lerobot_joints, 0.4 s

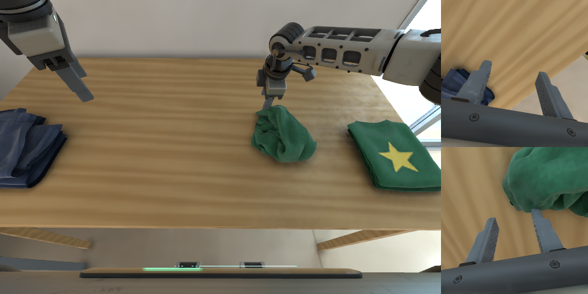R joints 83 25 -101 68 -100 67 -42, 583 -147 87, 21 0 -98, -98 1 -21, 45. L joints 101 60 -85 113 95 -100 -8, 409 264 282, 7 4 -100, -87 -49 -9, 59. Torso joints 448. Base. Head 0 56. Camera 111 0 508, 56 0 -83, 0 -100 0
{"right_j1.pos": 83.2, "right_j2.pos": 24.5, "right_j3.pos": -100.7, "right_j4.pos": 68.2, "right_j5.pos": -99.8, "right_j6.pos": 66.7, "right_j7.pos": -42.1, "right_grip.pos": 41, "left_j1.pos": 100.6, "left_j2.pos": 60.4, "left_j3.pos": -85.3, "left_j4.pos": 113.0, "left_j5.pos": 95.4, "left_j6.pos": -100.1, "left_j7.pos": -7.7, "left_grip.pos": 54, "t1.pos": 447.7, "forward.pos": 0.0, "left.pos": 0.0, "turn_left.pos": 0.0, "pan.pos": 0.1, "tilt.pos": 56.1}

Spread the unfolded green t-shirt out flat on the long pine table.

{"right_j1.pos": 81.7, "right_j2.pos": 23.5, "right_j3.pos": -100.6, "right_j4.pos": 65.0, "right_j5.pos": -98.8, "right_j6.pos": 66.5, "right_j7.pos": -44.4, "right_grip.pos": 44, "left_j1.pos": 100.6, "left_j2.pos": 60.3, "left_j3.pos": -85.4, "left_j4.pos": 113.0, "left_j5.pos": 95.4, "left_j6.pos": -100.1, "left_j7.pos": -7.7, "left_grip.pos": 54, "t1.pos": 447.7, "forward.pos": -0.1, "left.pos": 0.0, "turn_left.pos": 0.0, "pan.pos": 0.1, "tilt.pos": 56.1}
